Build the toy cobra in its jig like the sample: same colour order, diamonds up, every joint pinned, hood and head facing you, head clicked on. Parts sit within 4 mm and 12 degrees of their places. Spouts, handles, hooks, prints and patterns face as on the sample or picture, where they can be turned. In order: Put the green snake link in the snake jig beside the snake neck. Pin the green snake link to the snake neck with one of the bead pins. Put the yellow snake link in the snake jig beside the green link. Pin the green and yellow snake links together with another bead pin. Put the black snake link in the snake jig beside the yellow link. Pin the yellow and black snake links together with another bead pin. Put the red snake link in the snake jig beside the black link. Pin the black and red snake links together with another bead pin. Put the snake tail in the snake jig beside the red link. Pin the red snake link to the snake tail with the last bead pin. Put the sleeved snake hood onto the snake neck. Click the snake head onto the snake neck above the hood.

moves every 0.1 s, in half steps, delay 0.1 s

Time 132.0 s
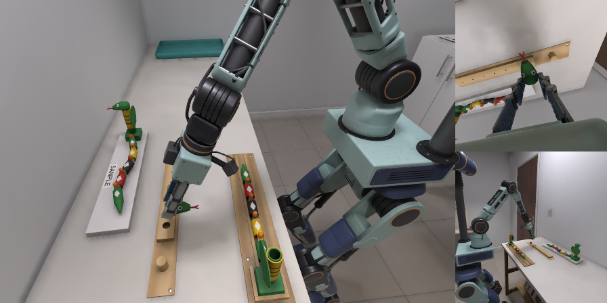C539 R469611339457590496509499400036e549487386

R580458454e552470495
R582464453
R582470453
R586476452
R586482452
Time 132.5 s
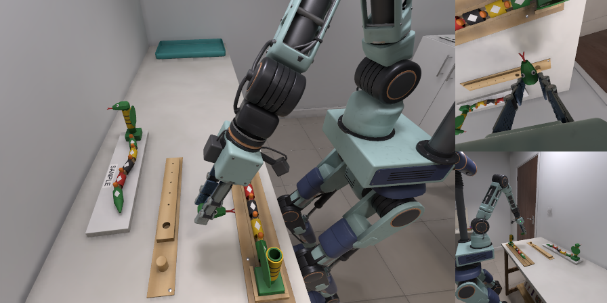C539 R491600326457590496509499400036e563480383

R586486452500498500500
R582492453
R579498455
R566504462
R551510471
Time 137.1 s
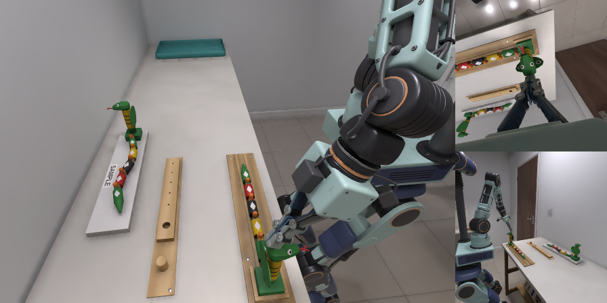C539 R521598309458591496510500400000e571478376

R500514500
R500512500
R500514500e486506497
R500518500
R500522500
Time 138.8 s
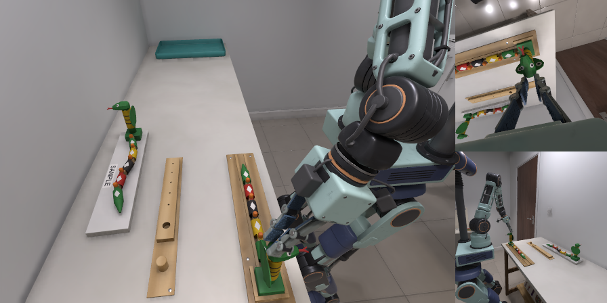C539 R521600309458591496510500400025e570479375

hold
hold
hold
R500502500
R500512500
R503522501
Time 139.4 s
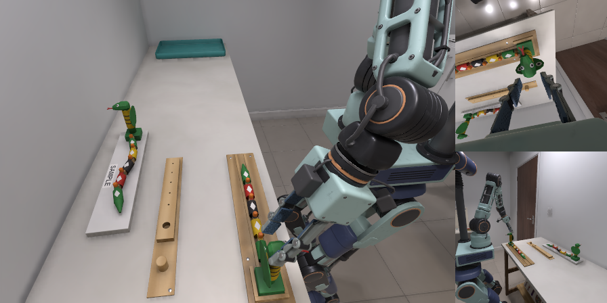C539 R521601309458591496510500400050e569479375

R503526501
R502522499500498500500
R502516499
hold
R500502500
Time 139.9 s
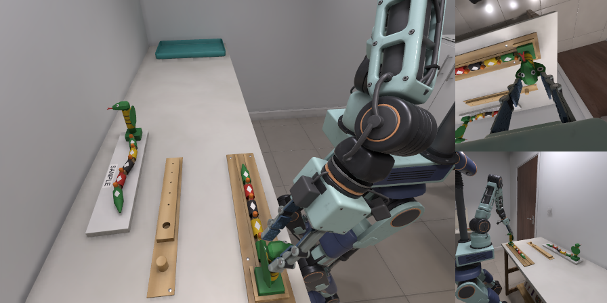C539 R521606309458591496510500401050e567481372

hold
R500500500500500500485
hold
hold
hold
hold
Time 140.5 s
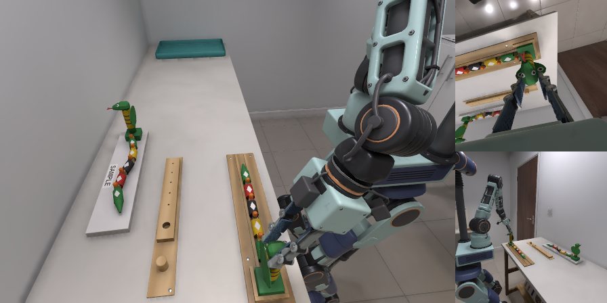C539 R521606309458591496510500401036e567481372

hold
R500498500
R500496500
R500496500
R500496500
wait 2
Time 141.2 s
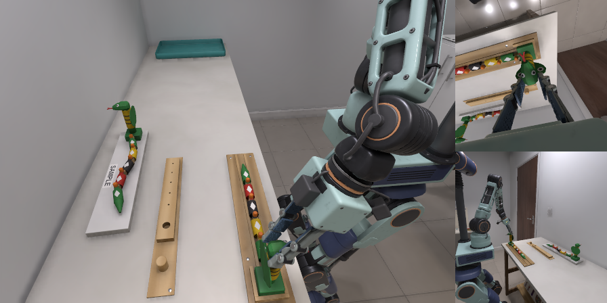C539 R521605309458591496510500401036e568480373

hold
R500502500
R500504500
R500504500
R500502500500500500530
hold
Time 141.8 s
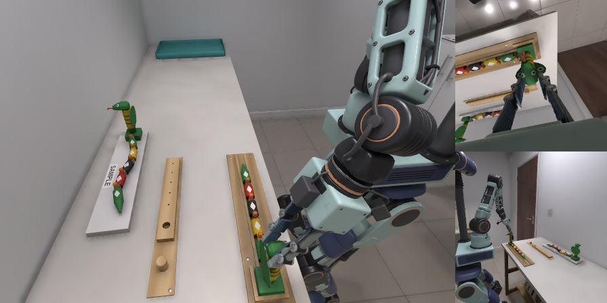C539 R521606309458591496510500401036e567481372

hold
hold
hold
hold
hold
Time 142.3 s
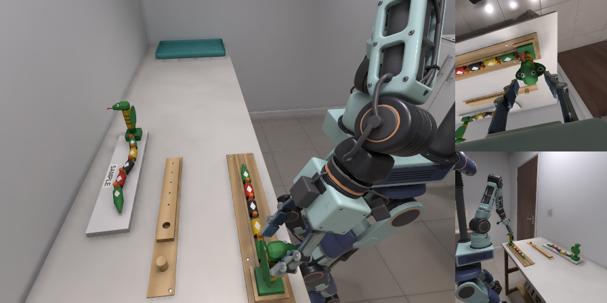C539 R521606309458591496510500401066e567481372

R500488500
R500470500
R501446502
R501430502
R500426500
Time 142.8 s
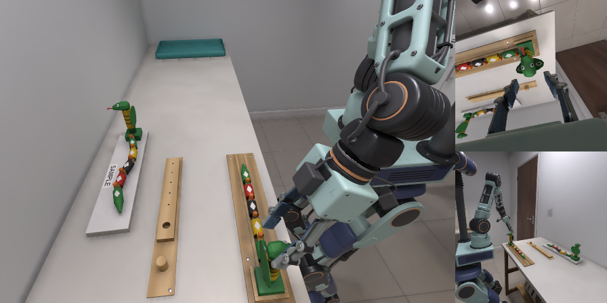C539 R521595309458591495510500401066e573477378

R499432498
R500454500
R500474500
R499488498
R499496498
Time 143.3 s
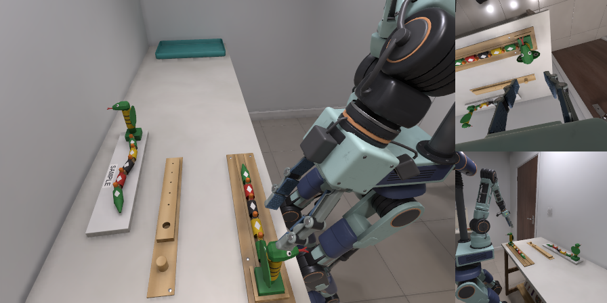C539 R521584309458591495510500401066e579475382

hold
hold
hold
hold
hold
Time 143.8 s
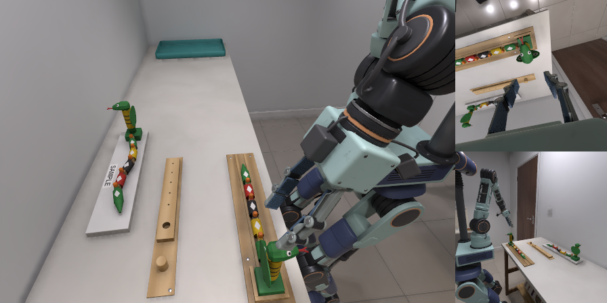C539 R521584309458591495510500401066e579475382

hold
hold
hold
hold
hold
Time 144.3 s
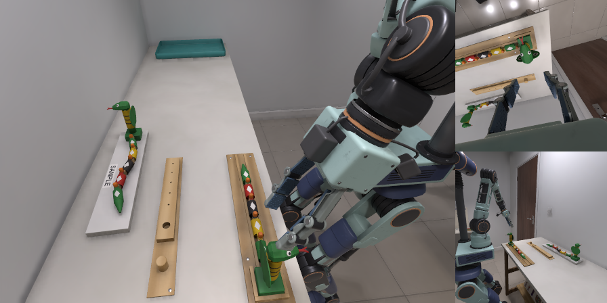C539 R521584309458591495510500401066e579475382

done
